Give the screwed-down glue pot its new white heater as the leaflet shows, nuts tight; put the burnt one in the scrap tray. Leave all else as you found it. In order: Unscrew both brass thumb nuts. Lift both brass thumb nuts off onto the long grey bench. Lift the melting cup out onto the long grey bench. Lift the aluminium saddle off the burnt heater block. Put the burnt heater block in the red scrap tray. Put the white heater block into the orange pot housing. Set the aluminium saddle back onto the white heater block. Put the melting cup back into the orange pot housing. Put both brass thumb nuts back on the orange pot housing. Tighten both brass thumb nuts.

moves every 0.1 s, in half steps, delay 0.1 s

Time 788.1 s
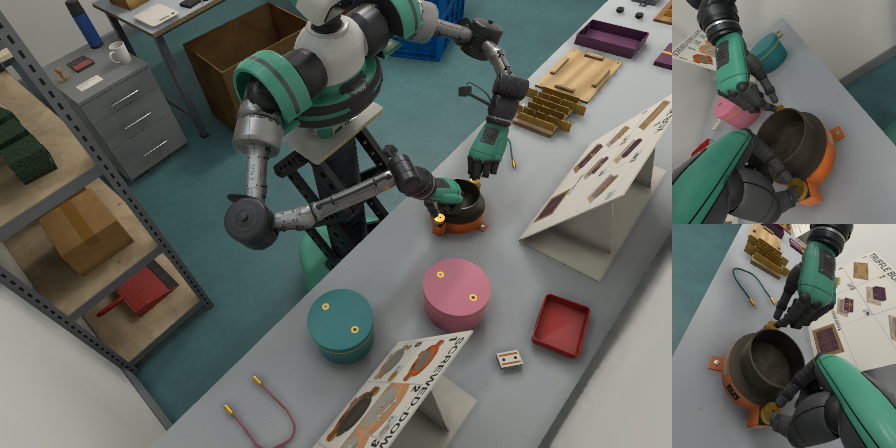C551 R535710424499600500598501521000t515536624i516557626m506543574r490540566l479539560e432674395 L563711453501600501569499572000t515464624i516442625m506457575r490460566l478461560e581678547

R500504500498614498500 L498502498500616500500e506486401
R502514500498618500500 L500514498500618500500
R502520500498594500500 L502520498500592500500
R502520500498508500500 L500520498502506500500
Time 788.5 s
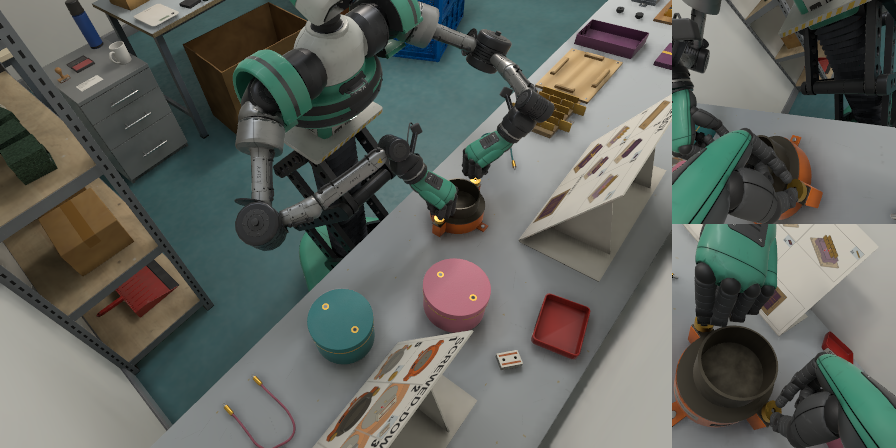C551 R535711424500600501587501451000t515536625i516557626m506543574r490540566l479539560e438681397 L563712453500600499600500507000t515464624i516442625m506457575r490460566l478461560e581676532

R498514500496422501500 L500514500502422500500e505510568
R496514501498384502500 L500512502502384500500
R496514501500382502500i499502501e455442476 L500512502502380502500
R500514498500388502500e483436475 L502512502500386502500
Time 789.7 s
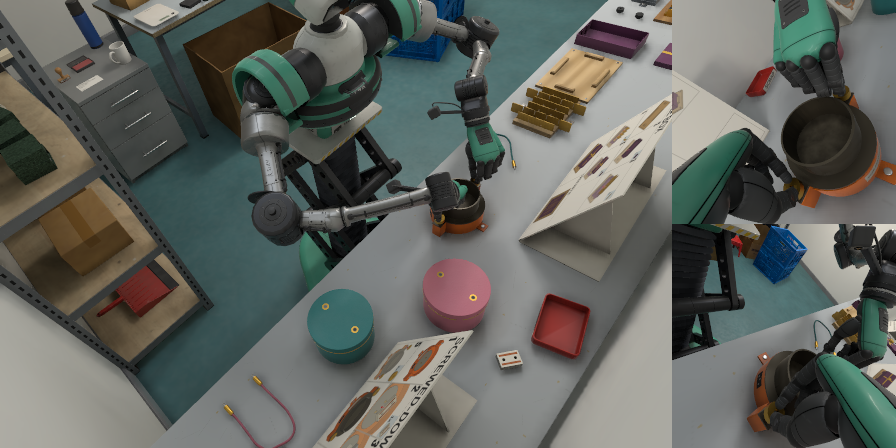C551 R535712424501600500520500598000t515536625i516555625m506543574r490540566l479539560e451670394 L563713453500600499462501593000t516464624i516442626m506457575r490460566l478461560e578680556

R502502500500434502500 L502504502502432500500t499500501
R500502500498474502500i499507502
R498504500498494500500 Lt499499500
Li500500499
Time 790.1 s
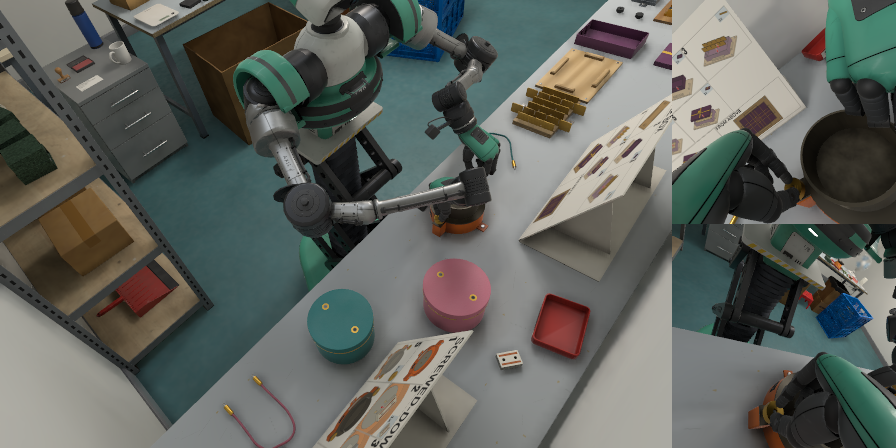C551 R535712424500600501470499595000t515536625i516557625m506543574r490540566l479539560e465668397 L564713453500600500422501563000t517464625i516443626m506457575r490460566l478461560e575687545

R500498500500514500500i500499500 L500500502500512500500t498500499
R500488500500558500500i500497499 L500490502500558500500
R500480500500600500500t501501500i501496499 L498482502500600500500
R498484500500618500500e394496475 L496482501498618500500i500501500
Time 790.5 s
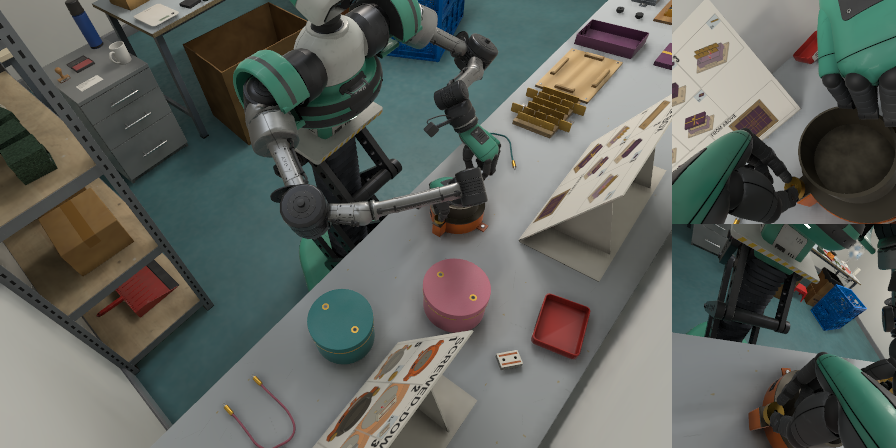C551 R535712424500600500486500599001t515536625i515561626m506543574r490540566l479539560e460669395 L564713453500600501434500575000t515464624i516442625m506457575r490460566l478461560e577685549

R498492500500620498500i500498500 L496490501498618500500
R498498500500614498500 L500494498496614501500e516460517
R500498500502610498500 L502496498496610503500
R500498500502608498500 L504498497498606502500
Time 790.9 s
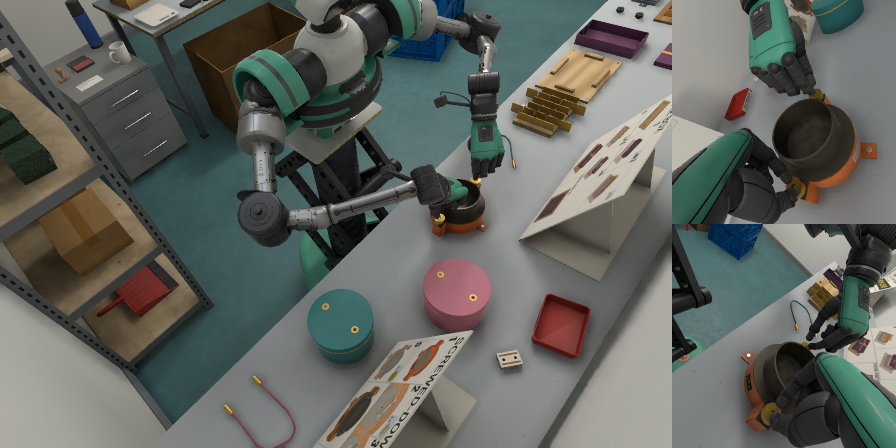C551 R535710424499600499565501576000t515537625i516558626m506543574r490540566l479539560e440668392 L563711453501600501511498599000t515463624i516443625m506457575r490460566l478461560e580675558

R500498502500604498500e461514507 L502498498498604502500
R501500504500606498500e488556521 L500498498498608502500
R500500502498614498500e515570526 L498498498498616500500
R502506498498622500500 L498504498500622500500e502492394
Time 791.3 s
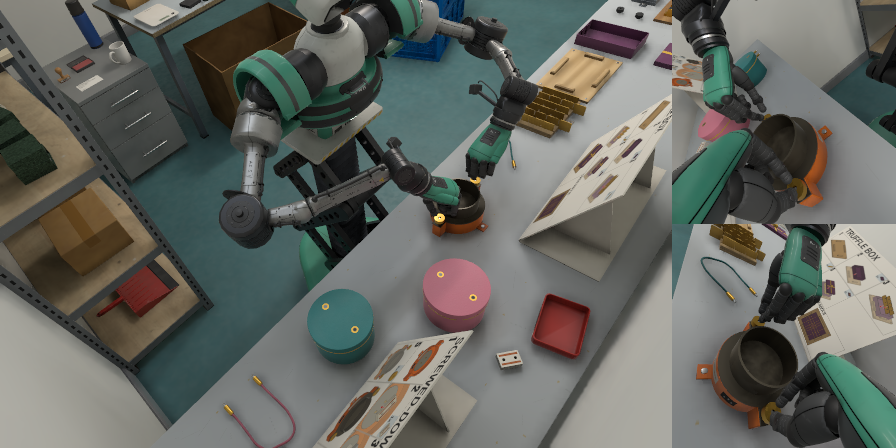C551 R535710424499600501599501511000t515537625i516557626m506543574r490540566l479539560e432671393 L563711453500600500577499564000t515463624i516443625m506457575r490460566l478461560e582675547

R504514497498626498500 L500516498500624500500
R502522500498582498500 L500522500500580500500
R500518500498488500500 L500520500502486500500
R498516500498412502500 L500516502502412500500
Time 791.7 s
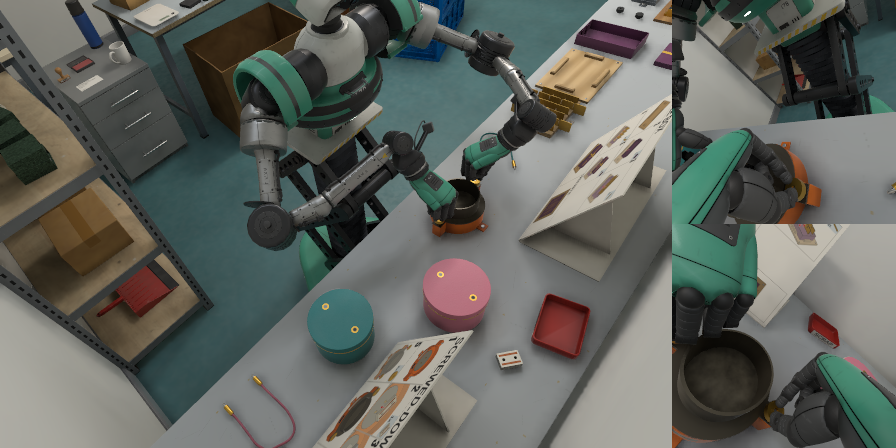C551 R535712424501600501578500438000t515537625i516556625m506543574r490540566l479539560e442683398 L563713453499600499600501491000t515463624i516443625m506457575r490460566l478461560e581674528

R496514501498386502500i500503501 L500516502502386500500
R496514501498384502500 L502512502502384502500t502500500
R498516498500388502500i500502500 L504512501502386502500i500499500
R500516498500390502500i500502500 L503512504500388502500t504499501i500499501
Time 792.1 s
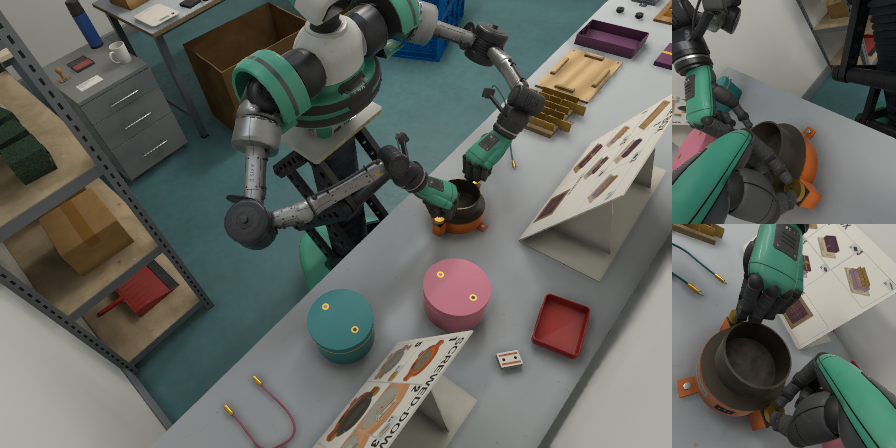C551 R535712424501600499599499513000t515537625i516556625m506543574r490540566l479539560e431674394 L563713453500600500576500565000t513465624i516443625m506457575r490460566l478461560e581676550

R498516498501390504500 L501512504500388500500e480514567
R498514498501386504500i500503501 L501514504500386502500e465548539
R500514498500384502500i499504502 L503514504502384502500t503500500e464560515
R500514500500380502500 L502514502502382502500
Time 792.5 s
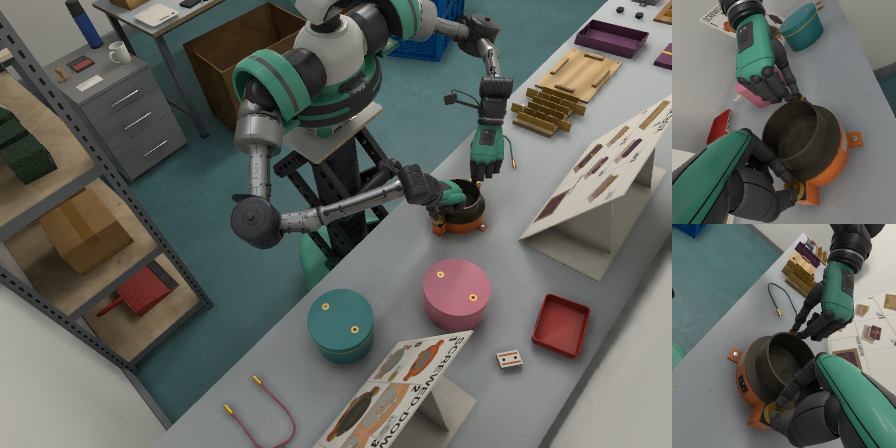C551 R535712424500600499569500573000t515537625i516556625m506543574r490540566l479539560e439673394 L563713453500600499516500599000t514463625i516442626m506457575r490460566l478461560e578679558

R498512500501378504500e607492514 L502512502502378502500i500501499
R500506500501376504500i499506501e607478518 L502506502502376502500t502501500
R500498500500436502500 L502496502502434500500t501501500i500501499
R500486500500532502500i499507502 L500484502500530498500t500501500
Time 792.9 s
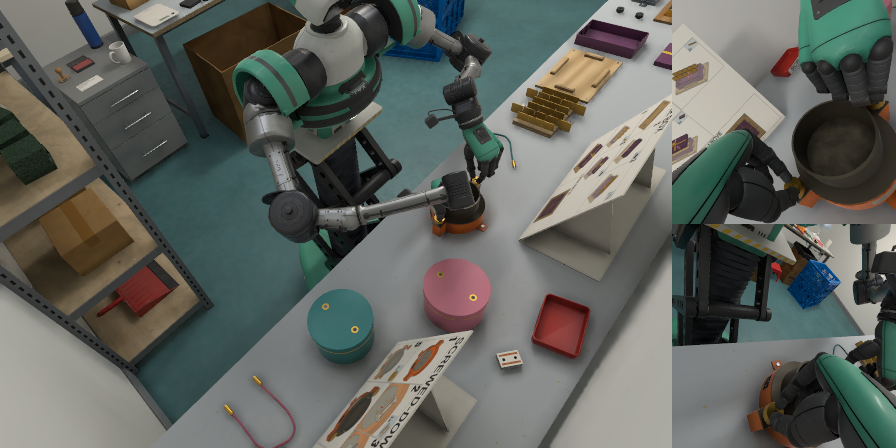C551 R535712424500600501482500598000t515536625i516555625m506543574r490540566l479539560e461671396 L563713453499600500431500572000t517463624i516441626m506457575r490460566l478461560e572692548

R498482500498598500500 L498480502500598498500
R496486501498620500500i500499500 L494484503498622498500t499500500
R496494501500622498500i501496499 L498492500498624500500t498500500
R500498498500622498500 L502496498498620500500
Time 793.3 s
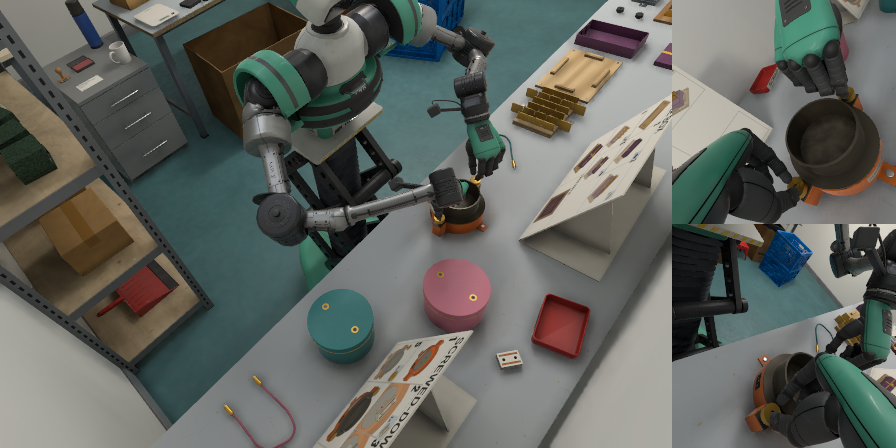C551 R535710424499600499537501593001t515536625i515561627m506543574r490540566l479539560e448672394 L563711453501600502480499598000t517464625i516443625m506457575r490460566l478461560e576684557

R502500500502618498500i500498499 L503496495496616503500
R500500502502614498500e452528513 L502498498496614503500
R501500504500614498500e482568532 L500498498498616500500
R500500502498620498500e513574534 L498498498498620500500
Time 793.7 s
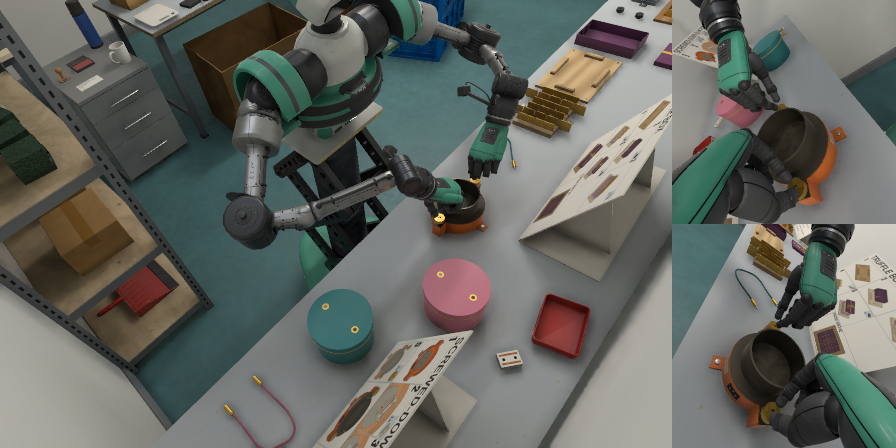C551 R535710424499600500594501533000t515537625i516557625m506543574r490540566l479539560e432673394 L564711453501600501560499580000t515464625i516443625m506457575r490460566l478461560e579680551

R502502498498624498500 L498502498500624500500
R502514498498624500500 L498516498500624500500e500480392
R502520500498588500500 L500522498500588500500e505468428
R500520502498496500500 L500520500502496500500
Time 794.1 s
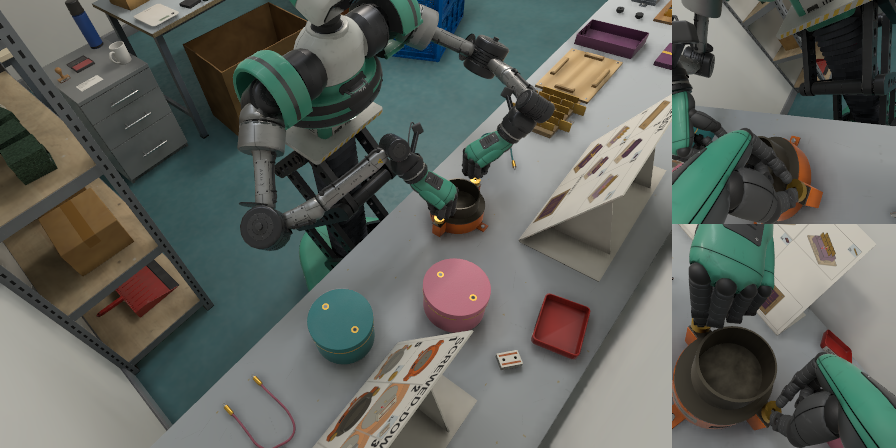C551 R535712424500600502581501442000t515537625i516557625m506543574r490540566l479539560e442688402 L563713453500600499600500496000t515464625i516443625m506457575r490460566l478461560e580677528

R498514502498416500500 L500514502502416500500
R496514501498384502500 L500514502502382500500
R498514500498382502500i500502501 L502512502502380502500i500500501
R500514498500384502500 L504512501502382502500
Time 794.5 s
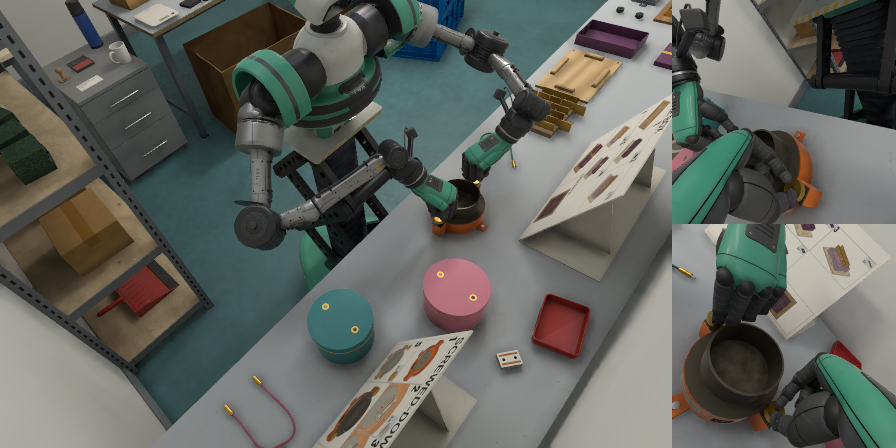C551 R535712424501600500600499492000t515537625i516557625m506543574r490540566l479539560e432680397 L563713453501600500588499548000t513465624i516443625m506457575r490460566l478461560e581678545

R498514498500384502500 L503512504500384502500t503499500
R498514498500382502500 L503514504500382502500t503499500e474526566
R500516500501380504500i499503501 L503514504500380502500t503499500i499500500e463552540
R500516500501378504500 L503514504502378502500e463556511
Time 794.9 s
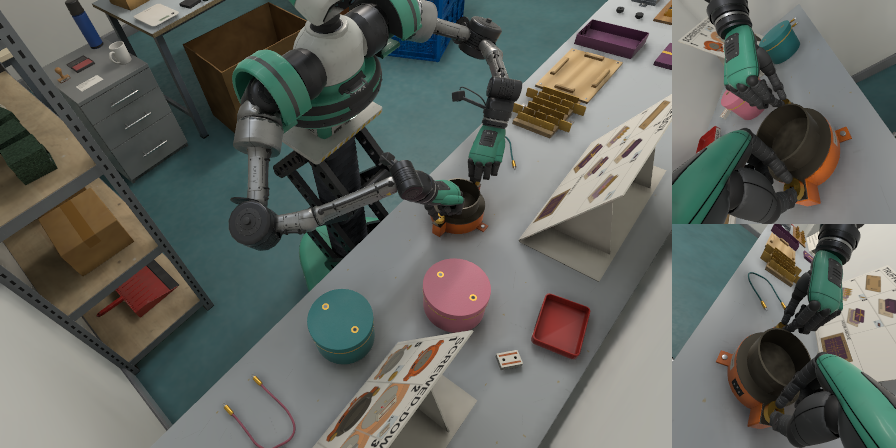C551 R535712424501600499573500568000t515537625i516556625m506543574r490540566l479539560e440678396 L563713453500600500523500597000t514464624i516442626m506457575r490460566l478461560e577682558

R500514500500374502500 L503514504502374502500t503500500
R500510500500374502500i499505502e609484514 L504510501502372502500
R500504500500384502500e601476515 L504504501500384502500
R500494498500462502500i499507502 L502492502502462500500i500502500
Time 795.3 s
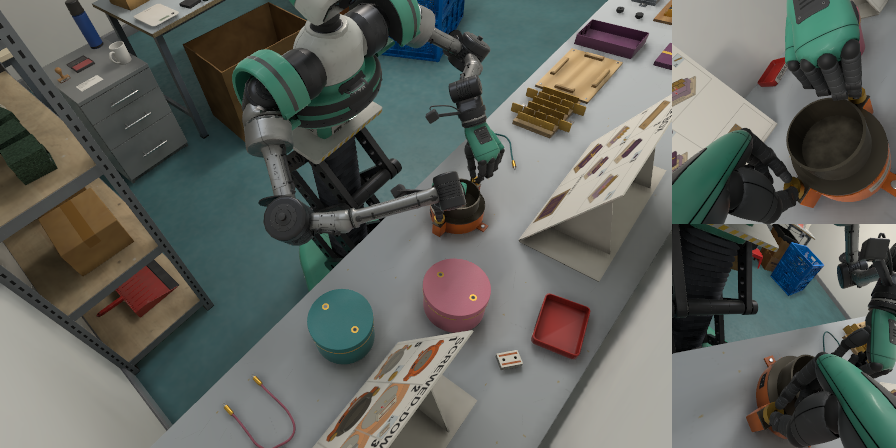C551 R535712424501600500495500600000t515536625i516555625m506543574r490540566l479539560e461675398 L563713453500600500440500580000t517463624i516442626m506457575r490460566l478461560e571693549

R498484500498556502500 L500482502502556498500t499500500
R496482501498610500500i500503501 L496482503500610498500
R496488501500622500500i500498499 L494488501498622500500t498500500i500500499
R498496500502622498500i500497499 L498494500498622500500
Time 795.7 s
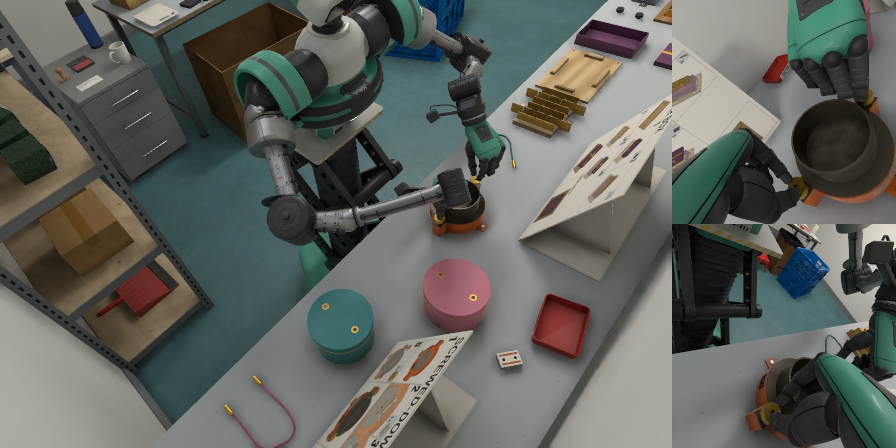C551 R535710424499600499534501594001t515536625i516561627m506543574r490540566l479539560e446676395 L563711453500600501476499597000t516464624i516443626m506457574r490460566l478461560e575686557

R502500500502620498500i500497499 L504496497496620501500i500499500
R502500500500616498500 L504496497496616503500
R500498502500614498500 L502498498498614502500
R500500502500614498500 L498498498498614500500
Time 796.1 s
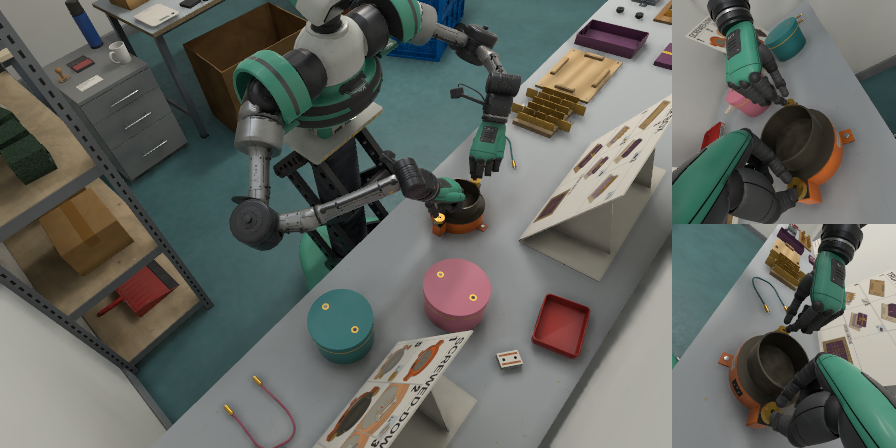C551 R535709424499600500593501536000t516537625i516558626m506543574r490540566l479539560e432675395 L564711453501600501557499582000t515464624i516443626m506457575r490460566l478461560e578682550

R500500502500616498500e518520509 L498500498498618500500
R502506502498618500500 L500506498500620500500
R502516500498622500500 L498516498500622500500e505464397
R502520500498572498500 L498522498502570500500e517452448
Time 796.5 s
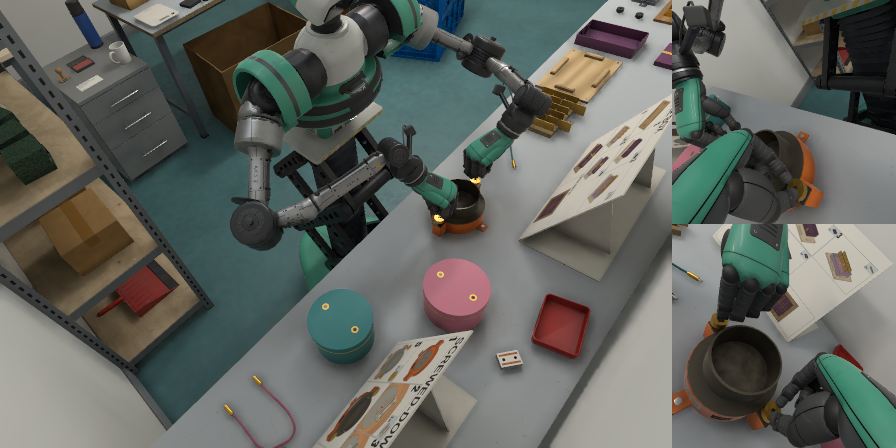C551 R535710424499600501594501465000t515537625i516557626m506543574r490540566l479539560e436679396 L563711453500600499597500522000t515464624i516443626m506457575r490460566l478461560e579681535

R500518500498476500500 L502518500502476500500e518472529
R498516500498406502500 L501514504502406500500e511500588
R496514501498382502500i500503501 L503514504502380500500e502508609
R498516500498382502500e463442475 L502514502502380502500e498504606
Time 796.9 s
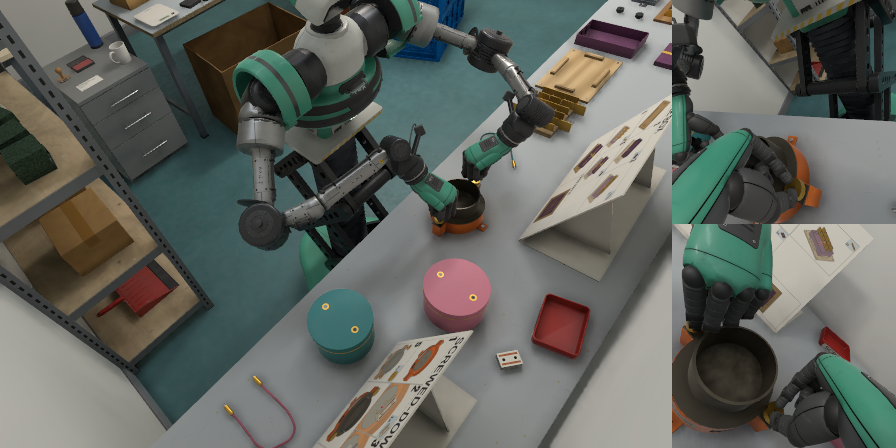C551 R535712424501600500594500465000t515537625i516556625m506543574r490540566l479539560e436679397 L563713453500600499598500522000t514464624i516443625m506457575r490460566l478461560e582675536

R500516498500388502500i500502500e493442475 L502514502500388502500
R500514498501394504500e517464484 L503514504500392502500t503499500
R498514498501394504500i499504501 L503514504500392502500
R498514498500392502500 L501514504502392502500t503499500i500499500
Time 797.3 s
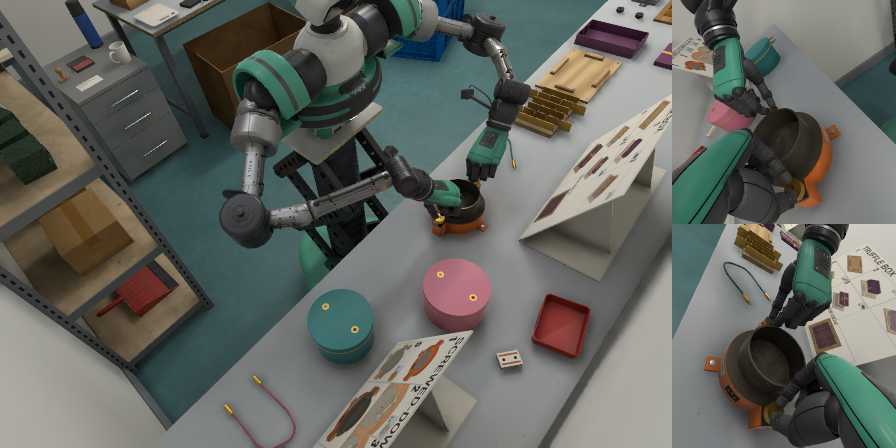C551 R535712424500600499590500543000t515537625i516556625m506543574r490540566l479539560e433669392 L563713453500600500551500586000t513464624i516443626m506457575r490460566l478461560e582674554

R500514498502388502500 L501514504502390502500
R500514500500386502500 L501514504502388502500t503500500
R500512500500382502500i499505502 L502512502502382502500i500501500
R500506500498378502500e610490522 L502508502502378502500i500502500
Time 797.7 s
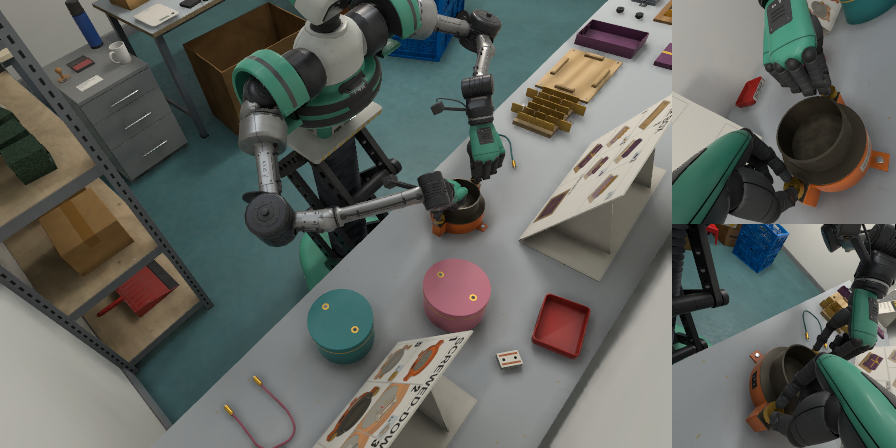C551 R535712424501600500524500597000t515536625i516555625m506543574r490540566l479539560e453671394 L564713453500600500466500594000t516463624i516441626m506457575r490460566l478461560e579678555

R500504500498400502500i499506502 L500504502500400500500
R500504500500446502500 L500504502500446500500
Ri499506501 Lt499500500
Ri499506501 Li500501499
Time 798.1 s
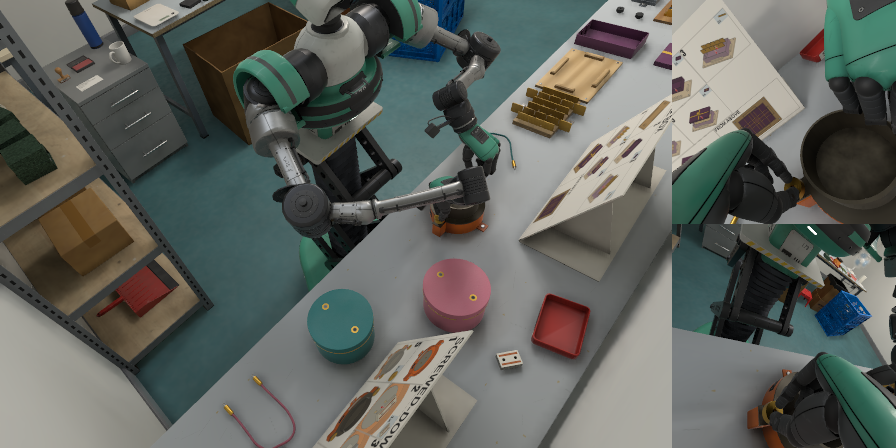C551 R535712424501600501471499596000t515536625i516556626m506543574r490540566l479539560e464669396 L564713453500600499422500563000t517464624i516442626m506457575r490460566l478461560e577685546

hold
R498498500498526502500 L500498502502526500500t498500500i499502499
R500486500498574500500i500498500 L498488502502574500500
R500480500500608500500i501496499e405498473 L498482502500608500500
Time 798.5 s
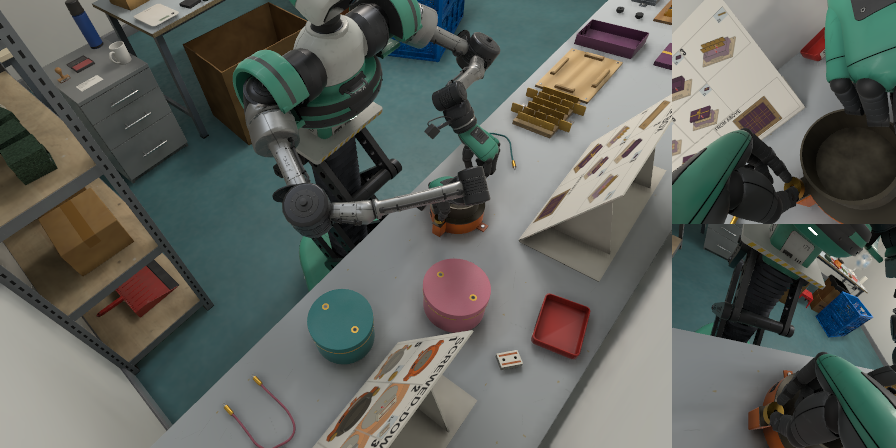C551 R535712424499600500483500599001t515536625i515562626m506543574r490540566l479539560e459669395 L564713453500600501431499572000t516464624i516442625m506457575r490460566l478461560e578682550

R498486500500618498500 L496484501496618501500i500502500
R498494500502616498500 L496490499496618501500e514450540
R500498500502612498500 L500494498496612501500i500499500
R500498500502608498500 L504496497496608501500i500499500
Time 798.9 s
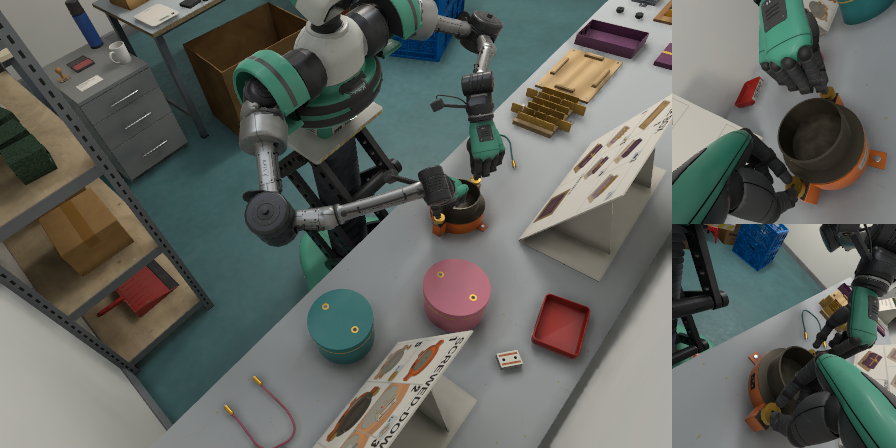C551 R535709424499600500562501579000t515537625i516558625m506543574r490540566l479539560e439668392 L563711453501600502508498600000t515464624i516443625m506457575r490460566l478461560e582672558

R500500502500606498500 L502498498496606503500
R500500502500604498500e469526510 L500496498498606502500
R500500502500608498500e496564523 L500498498498610502500
R500500500500618500500 L500500498498618500500
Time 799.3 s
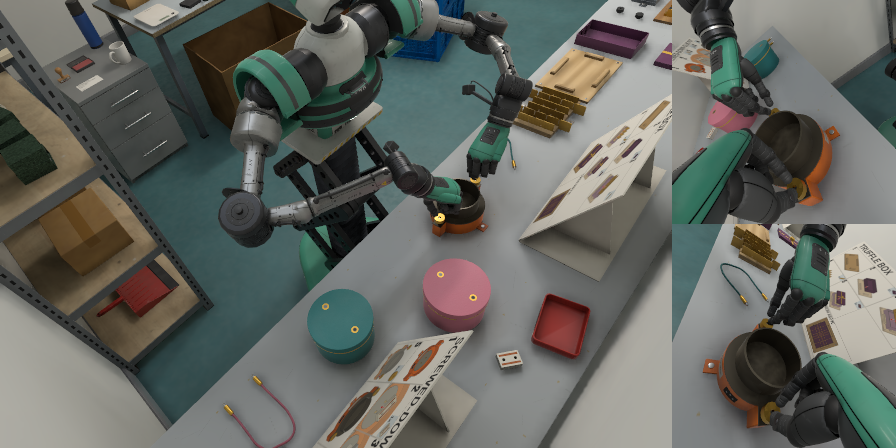C551 R535709424499600500597501524000t515537625i516558625m506543574r490540566l479539560e432668392 L563710453501600501568499574000t515464624i516443625m506457575r490460566l478461560e583673551

R502506500498624500500 L500508498500624500500e499492390
R502518500496622501500 L498518498500622500500e493486389
R502520500498554498500e536536520 L500522498500552500500e495496450
R500518500498458500500e465494498 L500518500502458500500e498516535
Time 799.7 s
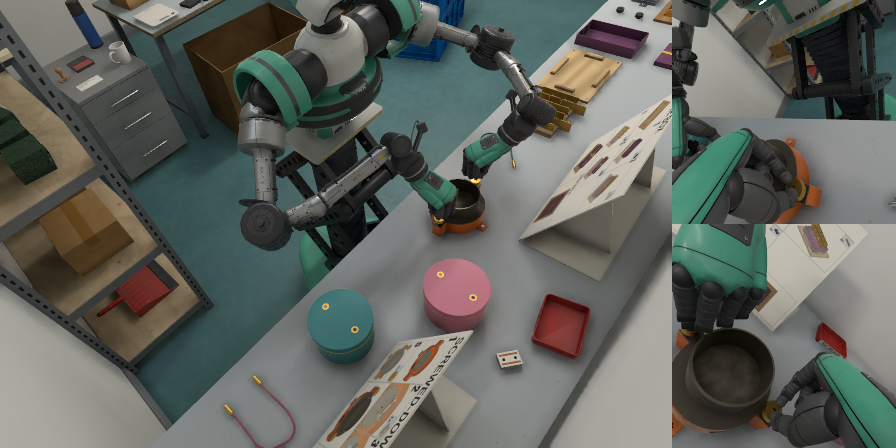C551 R535712424500600501577501437000t515537625i516557625m506543574r490540566l479539560e442682398 L563713453499600499599500490000t515464624i516443625m506457575r490460566l478461560e582672529

R498514500498398502500e432462482 L501514504502398500500e501522589
R496514503498384502500i499502501 L500514502502384500500t501500500
R498514500500386502500 L502514502502384502500
R500514498500388502500 L504514501502388502500t504499500
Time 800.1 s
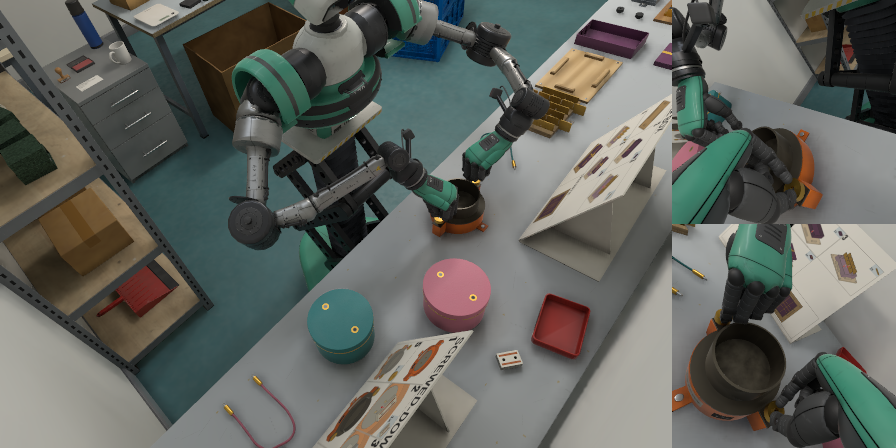C551 R535712424501600500600499499000t515537625i516557625m506543574r490540566l479539560e431674395 L563713453501600499584500554000t513464624i516443625m506457575r490460566l478461560e582674547

R499514496500390502500 L503514504502390502500
R500514498500392502500i499503501 L501514504500390502500e485510560
R500514498500390502500 L501514504500390502500t503500500e470546536
R500514500500386502500i499504501 L501514504502386502500t503500500e467562508
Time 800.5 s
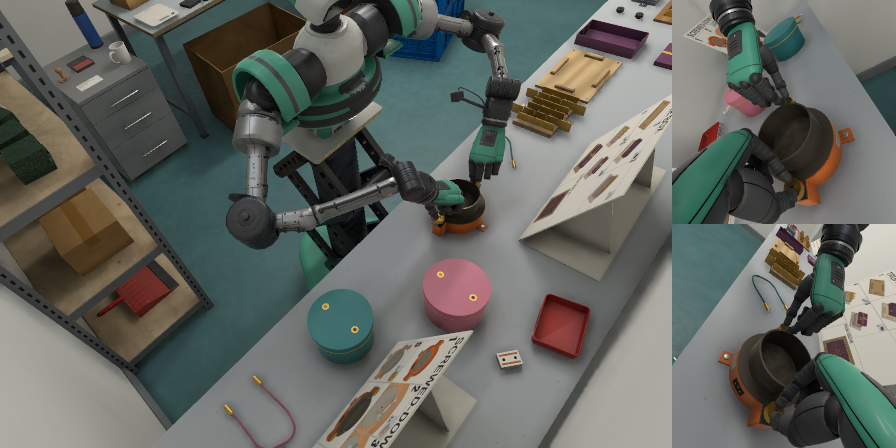C551 R535712424501600500579500562000t515537625i516556625m506543574r490540566l479539560e436673394 L563713453500600500530500595000t514464624i516442625m506457575r490460566l478461560e581674558

R500514500500382502500 L503514504502382502500e472560479
R500510500498376502500e609490516 L502510502502378502500e476558448
R500504500498380502500i499506502e608480520 L503506504502380502500
R500494500500454502500 L502494502502452500500i500502501
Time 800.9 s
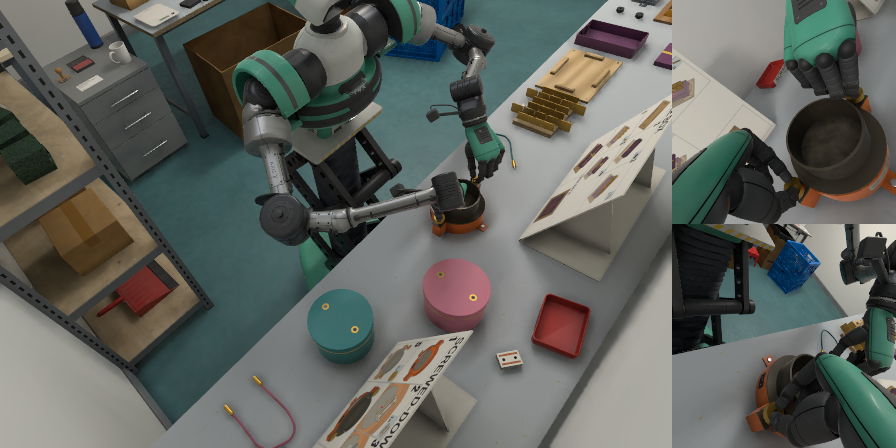C551 R535712424501600500497500600000t515536625i516555625m506543574r490540566l479539560e460672396 L563713453499600499442500581000t517463624i516441626m506457575r490460566l478461560e574688550

R500484500500548502500i499506502 L500484502502548498500t500501501
R498482500498604502500i500501500 L496482503500606498500t499500500i500502500
R496488501500618500500i500498499 L494486501498618498500t498500500i500501499
R498496500500618498500i501497499 L498494500498616500500i500499499
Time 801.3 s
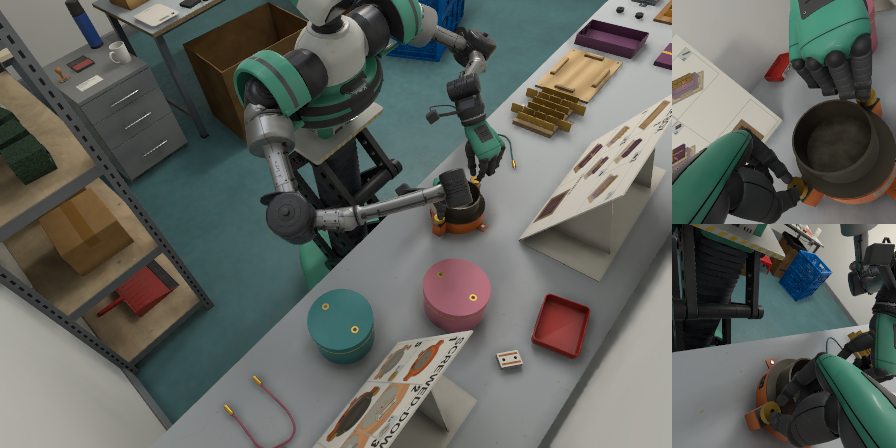C551 R535709424499600499531501595000t515537625i515560626m506543574r490540566l479539560e447672394 L563711453500600501473499596000t517464625i516444626m506457575r490460566l478461560e577681557

R500498498500614498500 L502496498498614500500
R500500500500612498500i500499500 L504498497496614503500i500499500
R500500502502612498500e454524513 L501498496496614503500
R501500504500612498500e483566530 L500498498498614502500
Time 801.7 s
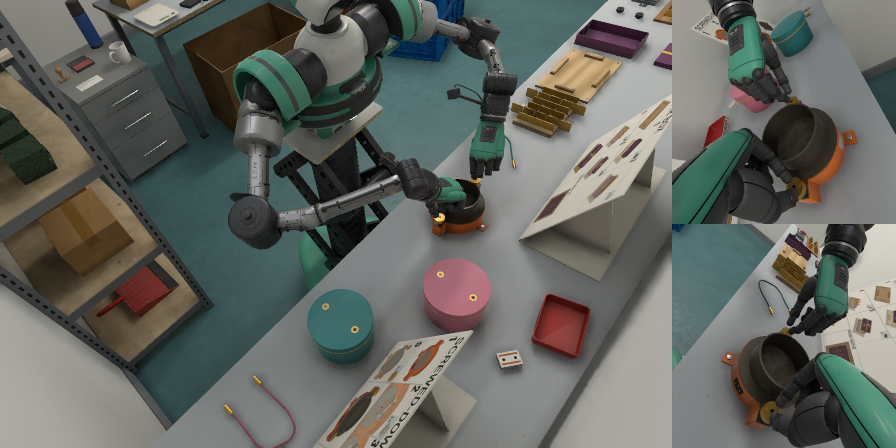C551 R535709424499600499591501542000t515537625i516558626m506543574r490540566l479539560e432673394 L564711453501600501552499586000t515464624i516443625m506457575r490460566l478461560e580679552

R500500502500618500500e515574534 L498498498500620500500
R502504500498624500500 L500504498500624500500e504488393
R502514498498626500500 L500514498500624500500
R502520500498588498500 L500520498500588500500e500474427
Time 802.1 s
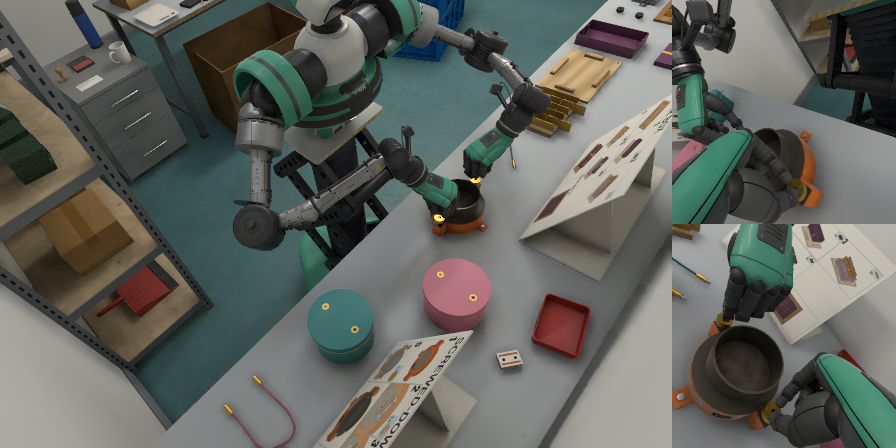C551 R535710424499600501595501469000t515537625i516557626m506543574r490540566l479539560e436683399 L563711453500600500596500527000t515464624i516443625m506457575r490460566l478461560e581678537

R500520502498496500500 L498520500500496500500e507486507
R498516500496418503500 L500514502502416500500e506510576
R496516501498384502500 L500514502502382500500
R498516500501380504500i500502500 L504514501502380502500
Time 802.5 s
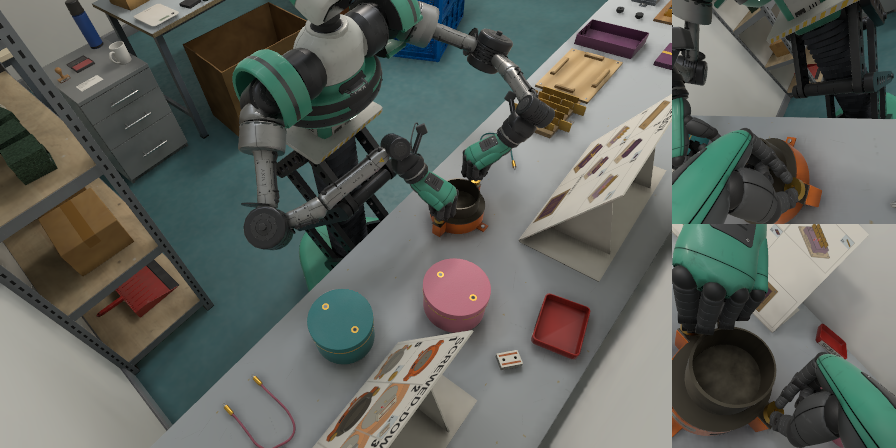C551 R535712424501600500592499461000t515537625i516556625m506543574r490540566l479539560e436685400 L563713453500600499598500518000t514465624i516443625m506457575r490460566l478461560e581675535

R500516498501382504500 L504514501502382502500
R500514498500386502500 L505514503502384502500t501499500
R498514498500386502500 L503514504500386502500t501499500i499499500e478518565
R498514498500384502500 L501514504500386502500t502499500e460558538
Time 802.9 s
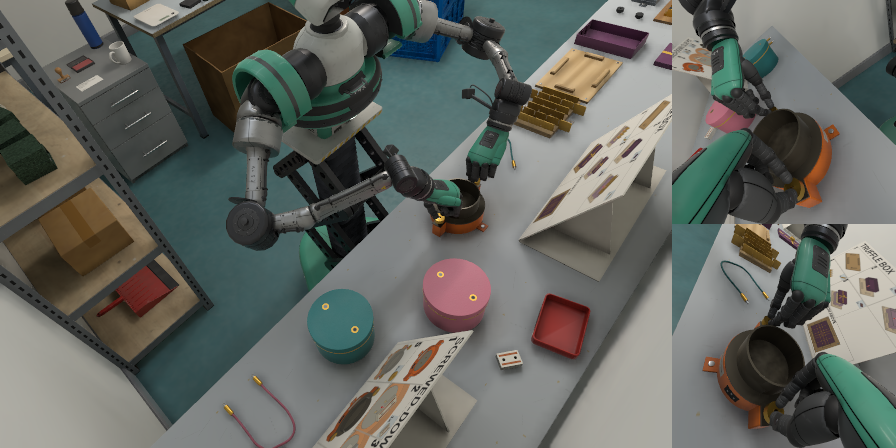C551 R535712424501600500586500550000t515537624i516557625m506543574r490540566l479539560e436678396 L563713453500600500543500590000t514464624i516442626m506457575r490460566l478461560e580677557

R500514498501380504500 L503516504502380502500e455572511
R502514500501376504500t499499500 L504514501502374502500t502500500i500501500e462566481
R502510500500374502500t499499500 L504512501502372502500e468560449
R502504500502380502500t499499500 L504506501502380500500i500502500
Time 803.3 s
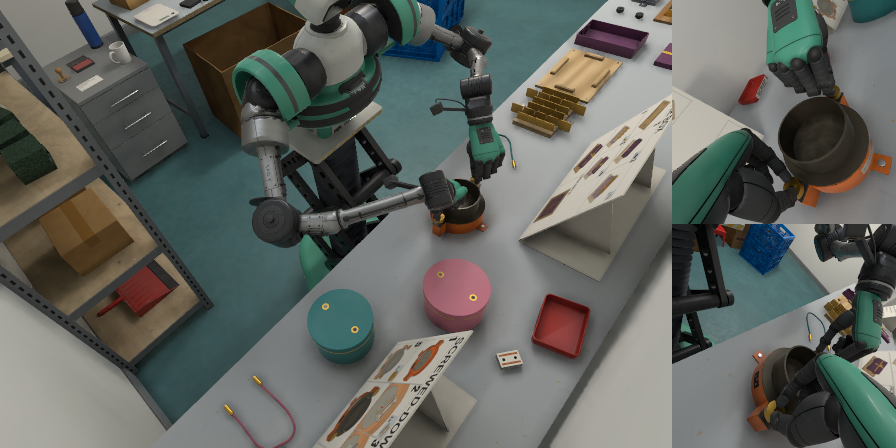C551 R535712424501600499530501596000t515537624i516557625m506543574r490540566l479539560e450677396 L563713453500600500472500596000t514463624i516441625m506457575r490460566l478461560e574687557

R502494500500454502500i499502501e544486506 L502494502502454500500t502500500
R502482500500548502500i499503501 L500484502502548498500t501500500
R498482500500606500500 L498482502500606498500
R496488503500622500500i500499500 L494488503498622500500t499500500
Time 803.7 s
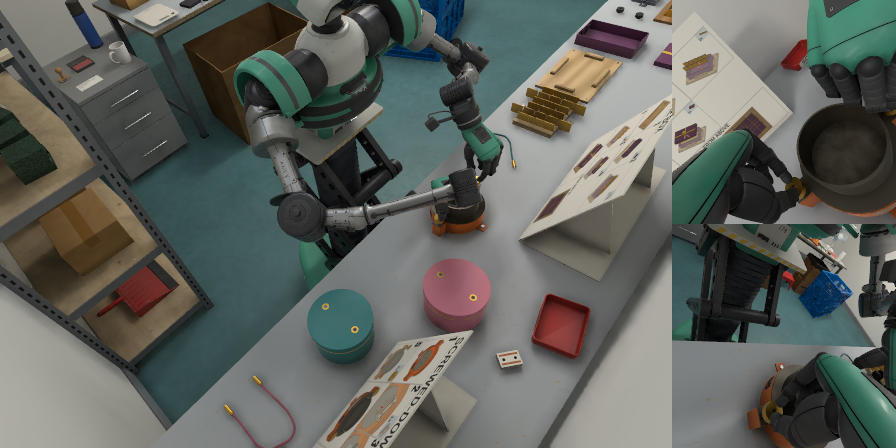C551 R535711424500600500500500600000t515536624i516558626m506543574r490540566l479539560e458675397 L564712453500600501444499583000t516464624i516443626m506457575r490460566l478461560e572691551

R498496500500622500500e398496487 L498492500498622500500
R500498500502618498500 L504496497496618501500
R500500500502616498500 L504498497496616503500i500499500
R500500502500614498500 L502498498498614502500
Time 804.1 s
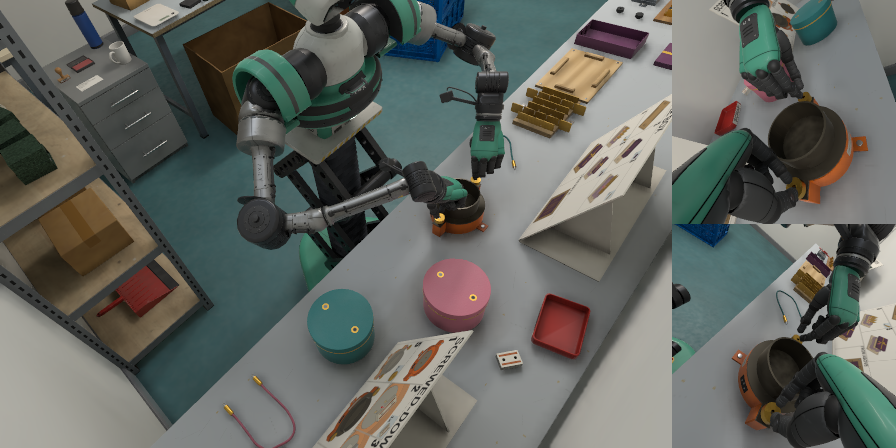C551 R535709424499600499576501565000t515536624i516558626m506543574r490540566l479539560e437675394 L563711453501600501527498596000t515464624i516443625m506457575r490460566l478461560e577683556

R500500502500614498500 L500496498498616500500
R500500502500616498500 L498498498498618500500
R502504502500618500500 L498506498500620500500
R502516500498622500500 L498518498500622500500e505468397
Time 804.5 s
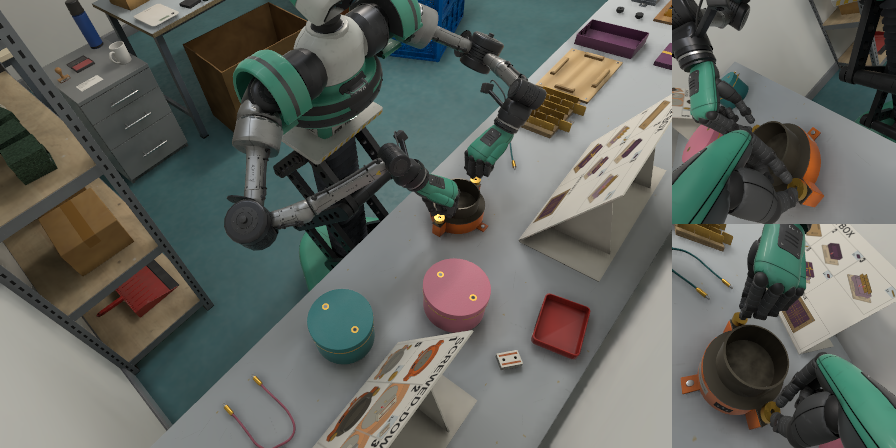C551 R535709424499600501599501488000t515536624i516558626m506543574r490540566l479539560e433677396 L563710453501600500590500545000t515464624i516443625m506457575r490460566l478461560e579682541

R502522500498580500500 L500522498502578500500e515452440
R500518502498486500500 L502518500502484500500e518470521
R498514500496410503500 L500518502502410500500e512500583
R498514500498382502500t501500500 L498518502500382502500t498502501i500501500e502512609
